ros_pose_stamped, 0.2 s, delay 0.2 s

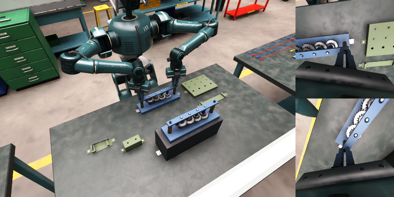R 389 -125 107, -1 0 -100, 70 71 -1, 9. L 391 110 108, 1 1 -100, 34 94 1, 9. Base. Camera 1007 -358 779, -64 28 -72, 46 89 -6
right_pose: {position: {x: 0.3887, y: -0.1254, z: 0.1074}, orientation: {x: -0.380, y: -0.925, z: 0.003, w: 0.002}}
right_gripper: {position: 0.0087}
left_pose: {position: {x: 0.3910, y: 0.1100, z: 0.1077}, orientation: {x: 0.171, y: 0.985, z: 0.007, w: 0.002}}
left_gripper: {position: 0.0087}
base: {forward: 0.0000, left: 0.0000, turn_left: 0.000}

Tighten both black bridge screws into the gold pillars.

right_pose: {position: {x: 0.3884, y: -0.1264, z: 0.1074}, orientation: {x: -0.751, y: -0.660, z: 0.005, w: -0.002}}
right_gripper: {position: 0.0000}
left_pose: {position: {x: 0.3912, y: 0.1108, z: 0.1076}, orientation: {x: 0.589, y: 0.808, z: 0.008, w: -0.002}}
left_gripper: {position: 0.0000}
base: {forward: -0.0001, left: 0.0002, turn_left: 0.000}
